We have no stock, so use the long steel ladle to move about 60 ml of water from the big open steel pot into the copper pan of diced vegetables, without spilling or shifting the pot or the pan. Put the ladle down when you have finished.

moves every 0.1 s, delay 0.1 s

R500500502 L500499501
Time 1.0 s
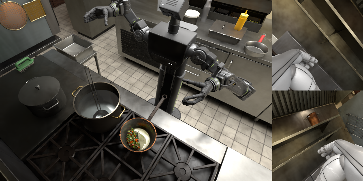C550 R454593436480522405404476515081t513490603i518589604m503590605r489590602l476588586e467604546 L551625357401498513513495599081t513510603i518411604m503411605r489410602l476412586e651673396

R500499502 Lt506497501i500497499m500499500
Lt531478501i501492497m500492499r500497499
L501499502t549452489i503479488m500481496r499490496l498496498
Lt542431472i504474481m500470487r497477487l495492494
Lt509425461i504477481m500471483r496474483l492487488
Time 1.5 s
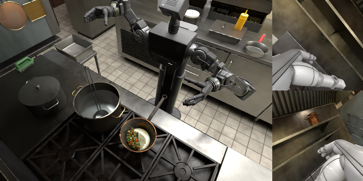C550 R454593436480523405404476515081t513490603i518589604m503590605r489590602l476588586e467604546 L551625357401498513513494599056t566455588i521389591m503385598r488393594l473408583e651673396

Lt489447469i502488488m500485489r497484488l492488488
Lt482472484i501496496m500491492r498491492l495494494
Lm501497497l497497497
Lt496498499i499515508m501507505r500502502l499500499
Lt502502501i498535510m501530514r502519511l501507504
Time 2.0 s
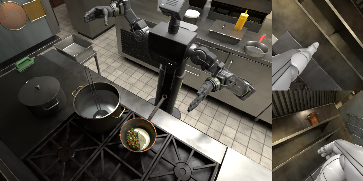C550 R454593436480523405404476515081t513490603i518589604m503590605r489590602l476588586e467604546 L551625357401498513513494599022t550415564i522386588m504374589r485381584l467400576e651673396

Lt501503503i498544502m500546508r503538511l504524508
Lt504504503i498533494m500544498r503543501l505535503
Lt503503502r502531496l504530497
Li500505497m500511496r501515496l502517495
Lm500504499r500507497
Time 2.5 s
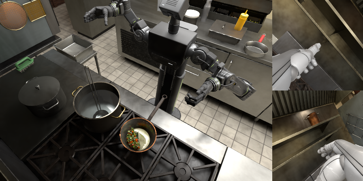C550 R454593436480523405404476515081t513490603i518589604m503590605r489590602l476588586e467604546 L551625357401498513513494599000t554419567i519432589m504428594r489430591l473439579e651673396

Lr500504498l501503498
L500500502498500499500l501502498
L501501502494501498500
L499503504489503497500
L497505505484504496500
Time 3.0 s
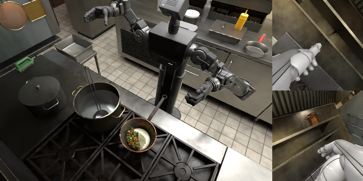C550 R454593437480523405404476515081t513490603i518589604m503590605r489590602l476588586e467604546 L551625357401501514514500599000t554419567i520432588m504430594r489434589l474442577e651674397

L490506508479507494500
L482507512474509493500
L472507516470512492500
L463507520468514492500e483495483
R500500501 L456504523467516493500e466507474
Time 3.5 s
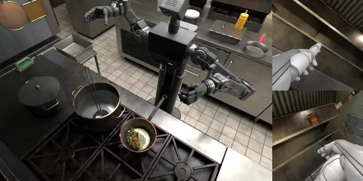C550 R454593437479523405404476515081t513490603i518589604m503590605r489590602l476588586e467604546 L542629362405518525530534589000t554419567i520432588m504430594r489434589l474442577e649672394

R500500501 L450501527466516493500
L444498531464517494500
L441494535464517495500
L439492540463516496500
L438490543463515497500
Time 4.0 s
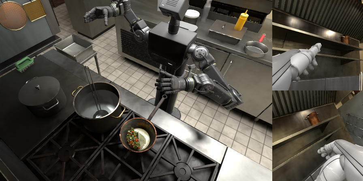C550 R454593436479523405404476515081t513490603i518589604m503590605r489590602l476588586e467604546 L519629375414541531551568552000t554419567i520432588m504430594r489434589l474442577e624677381

L437489546463515498500
L436488548463514498500
L435489549463513498500
L435491551463511498500
L435495552462509497500
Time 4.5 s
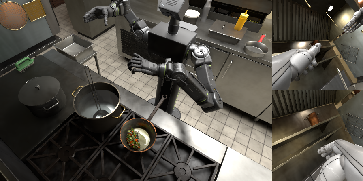C550 R454593436479523405404476515081t513490603i518589604m503590605r489590602l476588586e467604546 L492626394421558520560580499000t554419567i520432588m504430594r489434589l474442577e593670375

L435499552462508497500
L435504550461506497500
L435509547461504497500
L436517541461501496500
L438524535461499496500
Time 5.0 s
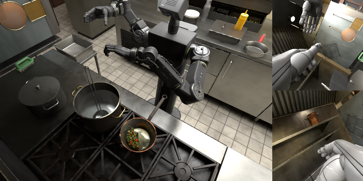C550 R454593437479522405404476515081t513490603i518589604m503590605r489590602l476588586e467604546 L461630414426566487562559449000t554419567i520432588m504430594r489434589l474442577e566656381

L442531526461497496500
L446537518461495496500e460479527
L451543509461494495500e463485528
L455547501461494495500e470485526
L461550493462494496500e475482524
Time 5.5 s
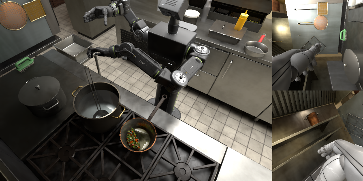C550 R454593437479522405404476515081t513490603i518589604m503590605r489590602l476588586e467604546 L438647418433552448569519430000t554419567i520432588m504430594r489434589l474442577e549648392

L467549486463494496500e480484522
L475546482467495496500e483494519
L482541481472496497500e483507516
L488533483477497497500e489513511
L493526486482498498500e491513508
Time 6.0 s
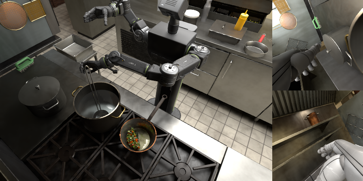C550 R454593437479523405404476515081t513490603i518589604m503590605r489590602l476588586e467604546 L429663411438529427573487433000t554419567i520432588m504430594r489434589l474442577e542646400

L496517491489499498500e493511506
L499509495494499499500e498505503
Le499501502
hold
hold
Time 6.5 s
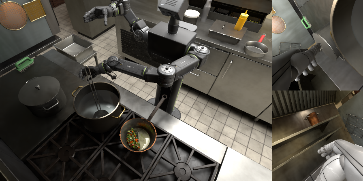C550 R454593437480522405404476515081t513490603i518589604m503590605r489590602l476588586e467604546 L427668408440523424574479436000t554419567i520432588m504430594r489434589l474442577e540649401

hold
hold
hold
L503498501
L504498501
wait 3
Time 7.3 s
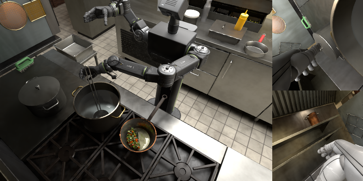C550 R454593437480522405404476515081t513490603i518589604m503590605r489590602l476588586e467604546 L428667408440523424574479436000t554419567i520432588m504430594r489434589l474442577e540648401

L503499495500501500500
L505499490500502500500
L508498482500503500500
L510497476500503500500
L512497473500503500500
L514496474
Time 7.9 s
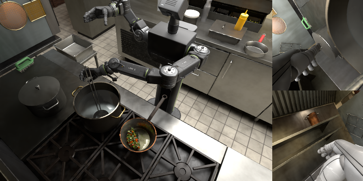C550 R454593437480522405404476515081t513490603i518589604m503590605r489590602l476588586e467604546 L430667402437523426572479433000t554419567i520432588m504430594r489434589l474442577e545648396

L513496479
L512496484
L508498491
hold
hold
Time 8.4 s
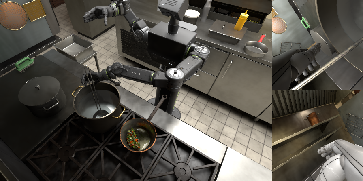C550 R454593437480522405404476515081t513490603i518589604m503590605r489590602l476588586e467604546 L434666395436523426571479432000t554419567i520432588m504430594r489434589l474442577e549647392

L502499500
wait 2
L506497496500501501500i499511494m500512493r501511494l501509494
L509496492500502501500
L511495490i499510494m500511493r501511493l501508494
L510495491500502500500i500508492m500509492r500509492l501507493
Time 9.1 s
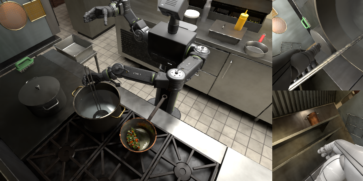C550 R454593437480522405404476515081t513490603i518589604m503590605r489590602l476588586e467604546 L435665393435522427570480431000t554419567i519442583m504440587r490444584l475450571e552647390

L507496494i500508492m500508491r500508492l501506493
Li500507492m500507491r500507491l500505493
Li500506492m500506491r500506491l500504492
L502499500i500505491m500506490r500505491l500503492
Li500505491m500506490r500505490l500503492
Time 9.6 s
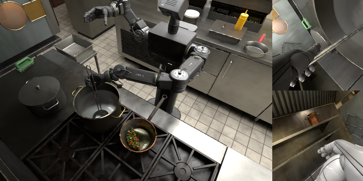C550 R454593437480522405404476515081t513490603i518589604m503590605r489590602l476588586e467604546 L437664391434523428569479431000t554419567i519453571m504452574r490456570l476459560e553646389

Li500505491m500506490r500505490l500503492
Li500504491m500505490r500504490l500503492
Li500499500m500500501r500500501l500500501
Lt499500500i500500499m500499500r500499500l500500501
Lm500500499r500500499l500500501
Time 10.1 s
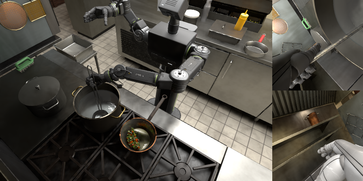C550 R454593437480522405404476515081t513490603i518589604m503590605r489590602l476588586e467604546 L437664391434523428569479431000t554419567i519457561m504458564r490460560l476462552e553646389

Li500500499m500500498r500500499l500500499
Lt498499500i500500498m500500498r500500499
Lm500500498r500500499
Li500500498m500500497r500500498l500500499
Li500500498r500500498
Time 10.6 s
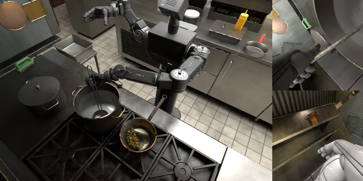C550 R454593437480522405404476515081t513490603i518589604m503590605r489590602l476588586e467604546 L437664391434523428569479431000t552418567i519458559m504458560r490460558l476462551e553646389

Li500500498m500500497r500500498
Li500500498r500500498l500500499
Li500500498m500500498r500500498
Lt501500500i500500498m500500498r500500498
Lt503501500m500500498r500500498l500500499
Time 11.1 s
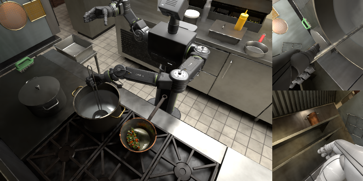C550 R454593437480523405404476515081t513490603i518589604m503590605r489590602l476588586e467604546 L437664391434523428569479431000t552418567i519458556m504458556r490460554l476462550e553646389

Lt502501500i500500498m500500498r500500498
Lm500500498r500500498
Lm500500498r500500498l500500499
Li501500498m500500498
Lm500500498r500500498
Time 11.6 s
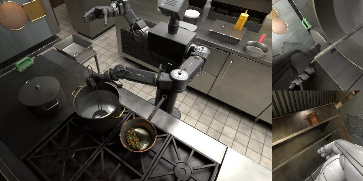C550 R454593437480522405404476515081t513490603i518589604m503590605r489590602l476588586e467604546 L437664391434522428569479431000t554419567i519458555m504458554r490460551l476462549e553646389

Lm500500498l500500499
Li500500498m500500498r500500498
Lm500500498
Lm500499498r500500498l500500499
Li500500498m500499498
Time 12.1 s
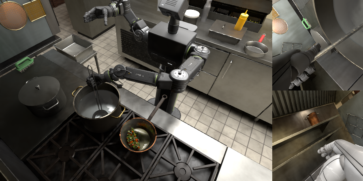C550 R454593437480522405404476515081t513490603i518589604m503590605r489590602l476588586e467604546 L437664391434522428569479431000t554419567i519458555m504459552r490461550l476462548e553646389

Lm500499498
Lr500500498l500500499
Li500500498m500499497
hold
Lr500499498
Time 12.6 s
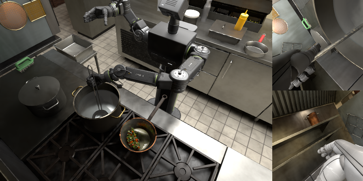C550 R454593437480523405404476515081t513490603i518589604m503590605r489590602l476588586e467604546 L437664391434522428569479431000t554419567i519459554m504460551r490462548l476462546e553646389

Li500500498m500499497l500500499
L502496502
L501490504501501501500r500499498
L502480507502501502500i500500498
L503469510503500504500m500499497l500500499
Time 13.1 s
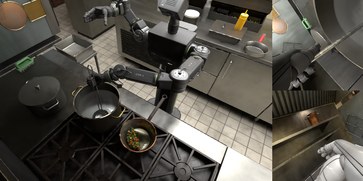C550 R453593437480523405404476515081t513490603i518589604m503590605r489590602l476588586e467604546 L437663391434523429569480430000t554419566i519459554m504460550r490462547l476462545e554645389

L508464507505497507500i500500498r499499498
L515462502507493510500
L521466495508489513500
L525470490509487514500i500500498r500499498
L526475486510486513500
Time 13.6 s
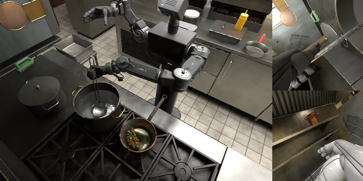C550 R454593437480522405404476515081t513490603i518589604m503590605r489590602l476588586e467604546 L441649392437521425576495435000t554419566i519459553m504460549r489463546l476462544e557645386

L527479485511486513500
L527482485511486512500i500500498r500499498
L528484485512486512500e513510492
L528486485512486512500
L528488484513486512500r500499498
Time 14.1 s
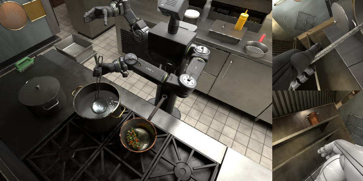C550 R453593437480523405404476515081t513490603i518589604m503590605r489590602l476588586e467604546 L454641385450525417586522455000t555420566i519460553m504460549r489463545l476462544e563650383

L527490485513487511500
L525493487512489509500
L521495489511490508500i500500497
L518496490510492507500r500499498
L515497492509493506500
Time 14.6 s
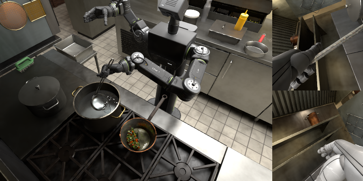C550 R454593437480523405404476515081t513490603i518589604m503590605r489590602l476588586e467604546 L463638379459533415588538473000t555420566i519460553m504461549r490463545l476462544e567654380

L513497494507495505500
L509498497505496504500
L506499498
hold
hold
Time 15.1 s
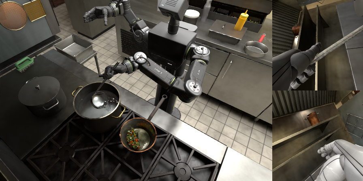C550 R454593437480523405404476515081t513490603i518589604m503590605r489590602l476588586e467604546 L466638377463537415588544481000t555420566i519460553m504461549r490463544l476462544e568655380

L502498501501500501500
hold
hold
hold
hold
